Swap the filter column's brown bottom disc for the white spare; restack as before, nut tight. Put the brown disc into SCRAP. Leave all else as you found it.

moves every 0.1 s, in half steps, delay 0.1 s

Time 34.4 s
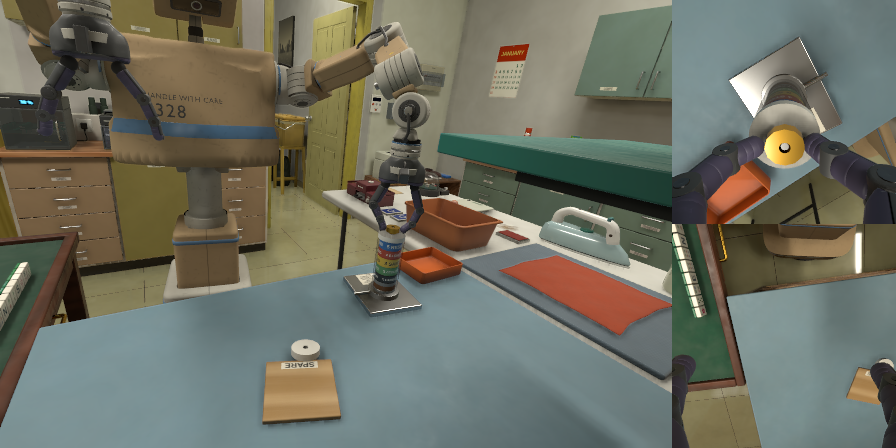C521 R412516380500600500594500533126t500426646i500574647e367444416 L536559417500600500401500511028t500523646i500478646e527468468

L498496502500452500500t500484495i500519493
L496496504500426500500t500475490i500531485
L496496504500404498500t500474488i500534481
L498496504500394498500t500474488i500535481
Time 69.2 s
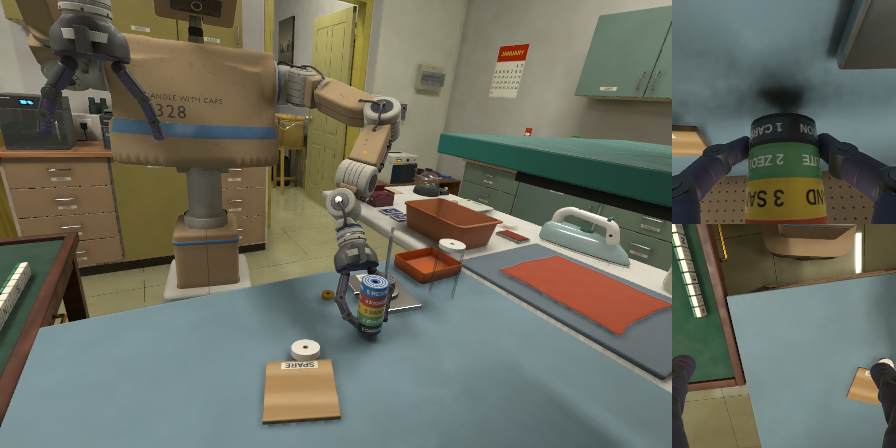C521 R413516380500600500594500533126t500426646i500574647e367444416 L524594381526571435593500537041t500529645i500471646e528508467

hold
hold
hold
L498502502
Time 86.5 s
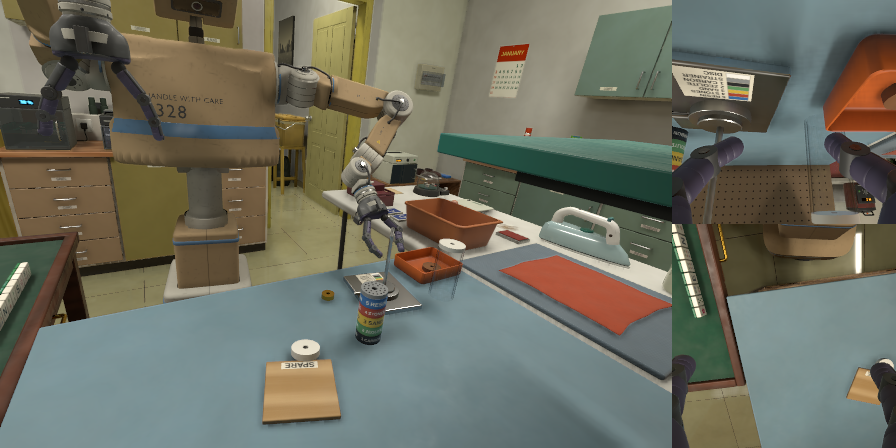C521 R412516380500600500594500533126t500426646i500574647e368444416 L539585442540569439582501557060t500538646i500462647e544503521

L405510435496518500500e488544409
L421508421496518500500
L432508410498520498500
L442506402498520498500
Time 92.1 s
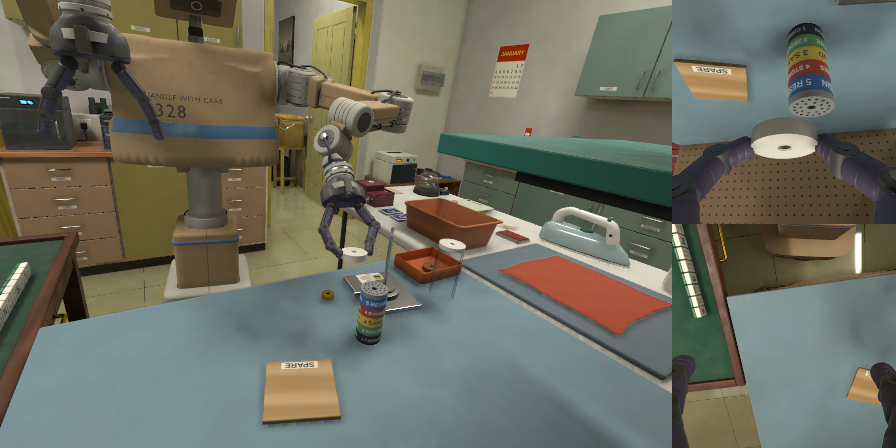C521 R412516380500600500594500533126t500426646i500574647e368444416 L515561392523571434594502535043t500530646i500471646e536502477

L559462580510480503500
L559468580510482503500e520462550
L559476578510482501500e522456550
L552486569508484501500e518460548
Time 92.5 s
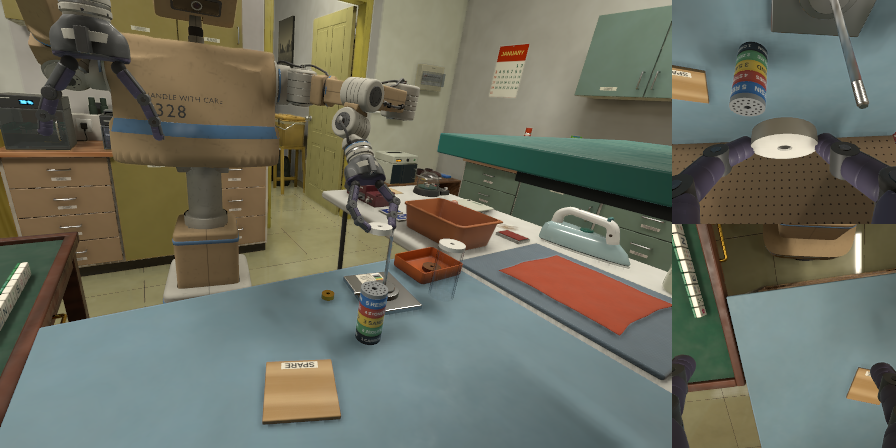C521 R412516380500600500594500533126t500426646i500574647e368444416 L528554408530575441588501547043t500530646i500471646e541495487

L536494551506488503500
L521496532504492502500
L509496515
hold
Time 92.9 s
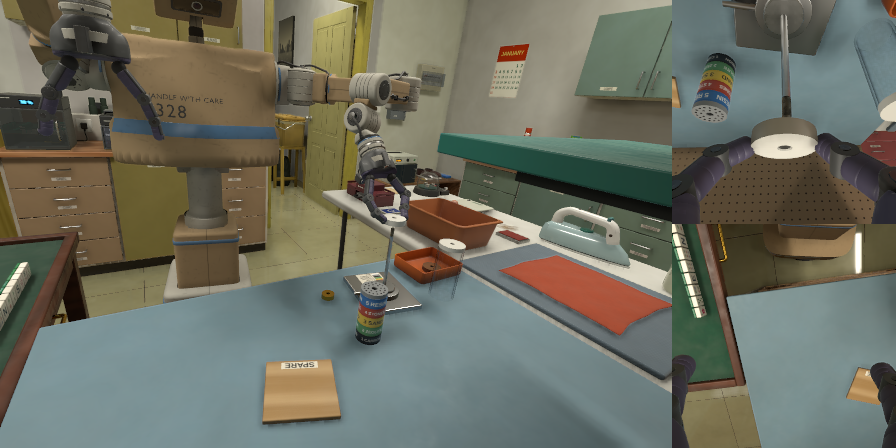C521 R412516380500600500594500533126t500426646i500574647e368444416 L536553418533577446585501553043t500530646i500471646e544490496

hold
hold
hold
L496506504
L496514504
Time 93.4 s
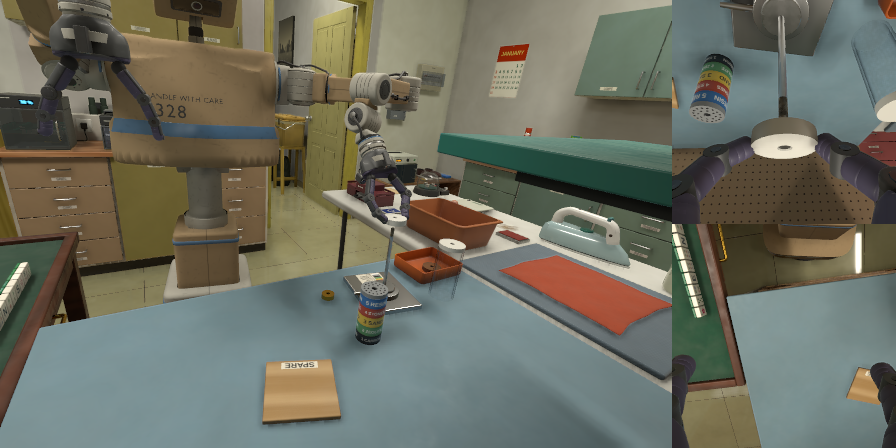C521 R412516380500600500594500533126t500426646i500574647e368444416 L536553418533577446585500553043t500530646i500471646e544490496

L496518504
L498518502
L496526502
L496542502
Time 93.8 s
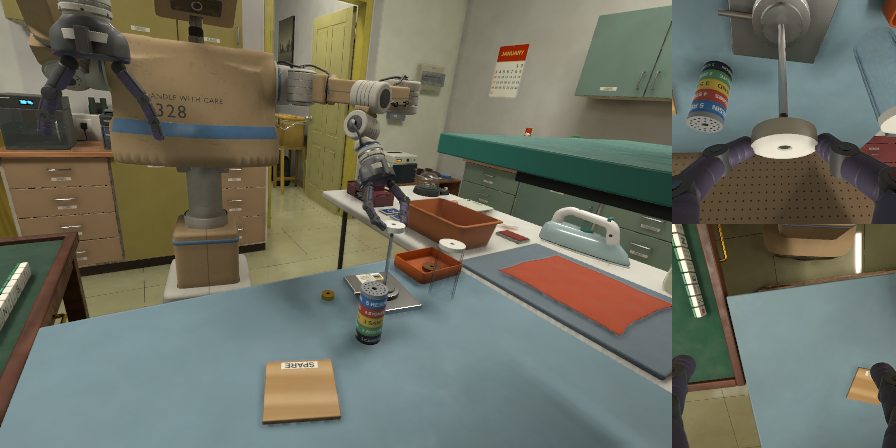C521 R412516380500600500594500533126t500426646i500574647e368444416 L536558418533578446585500553043t500530646i500471646e544492496

L498564502
L498586502
L498596502e494540499
L496596502e494540497
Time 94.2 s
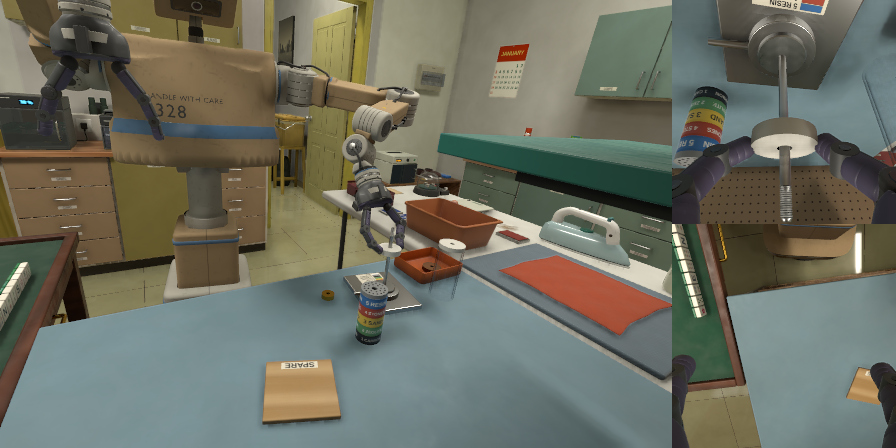C521 R412516380500600500594500533126t500426646i500574647e368444416 L536574418534578447585500553043t500530646i500471646e544499497

L498584504
L498564504
L496540502
L496524502
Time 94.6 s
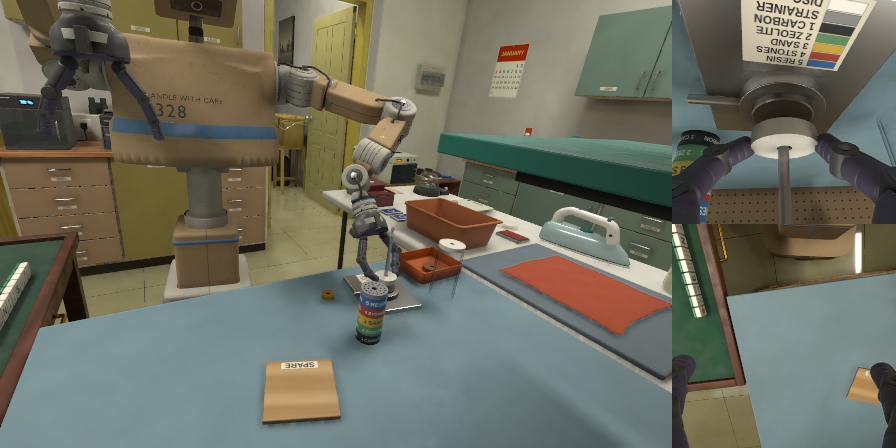C521 R412516380500600500594500533126t500426646i500574647e368444416 L536590418534578447585500553043t500530646i500471646e543506497

L496508502
L496500502
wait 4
L496496500
hold
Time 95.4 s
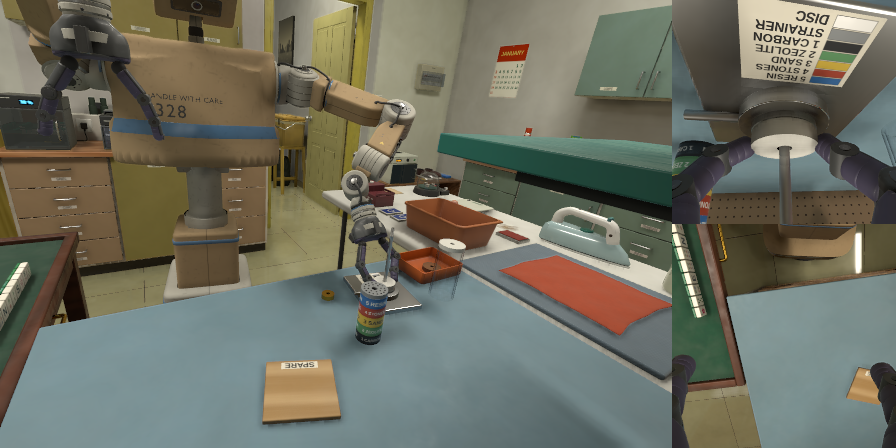C521 R412516380500600500594500533126t500426646i500574647e368444416 L536593418533577446585500553043t500530646i500471646e542508496

hold
hold
L498496502500498500500t500491498i500513497
L498496500500496500500t500499500i500501500
L498496500500498500500t500502500i500498500
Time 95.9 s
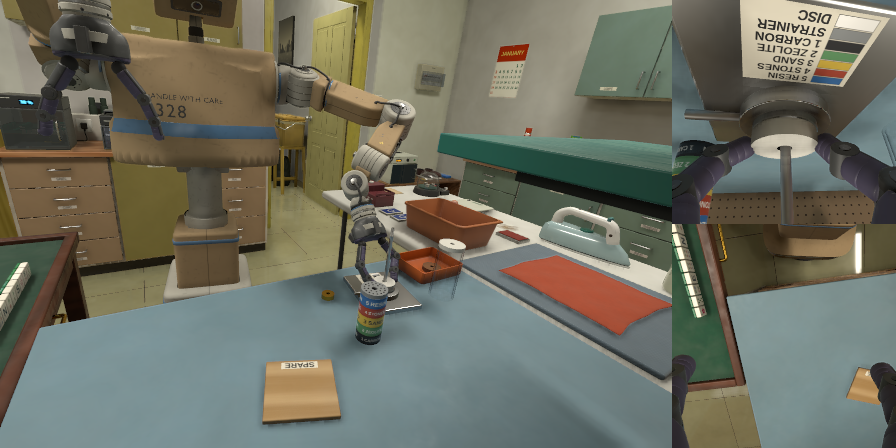C521 R412516380500600500594500533126t500426646i500574647e368444416 L535593418534578447584500554043t500530646i500471646e542508496

L498496502500502498500t500504500i500496500
L498484502500504498500t500510500i500489500
L494470503500504500500t500511500i500489500
L479452512498506500500t500507500i500492500
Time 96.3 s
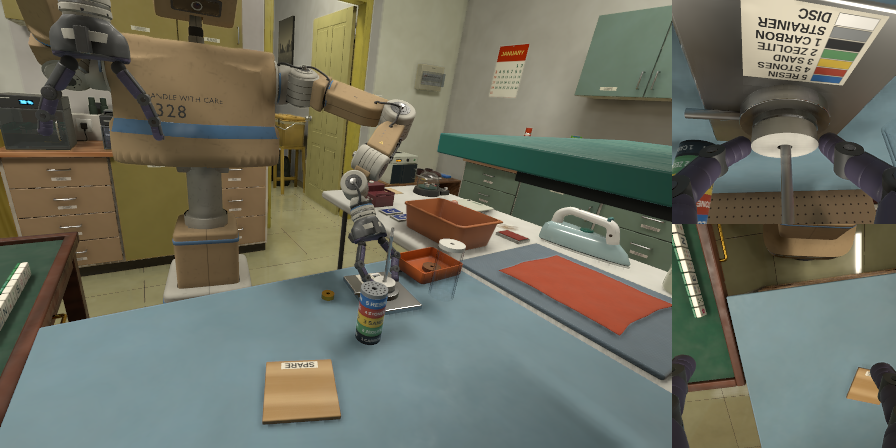C521 R412516380500600500594500533126t500426646i500574647e368444416 L535592418534577447585500553052t500535646i500467646e542508496

L462440521496506498500t500502500
L439438531496508498500
L423442533496508498500
L428446514496508498500
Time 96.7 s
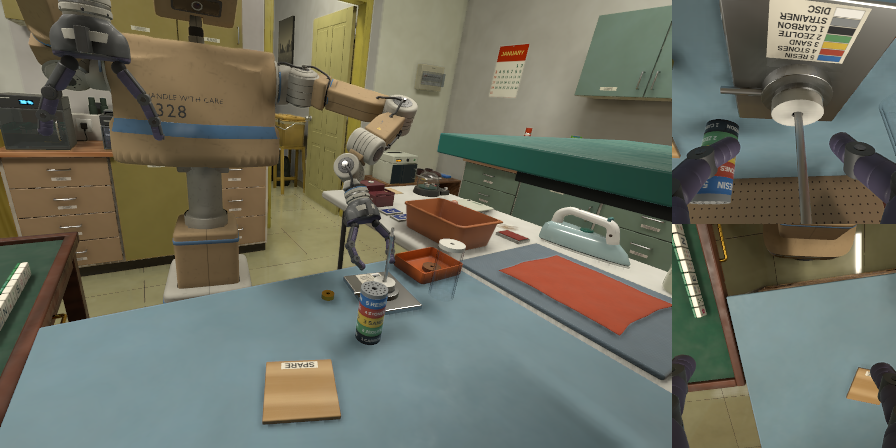C521 R412516380500600500594500533126t500426646i500574647e368444416 L530583420532576444587500550067t500542646i500459646e543504499

L447450481494508497500e487482439
L471454443496510498500
L492458415496510496500
L503460400496508496500
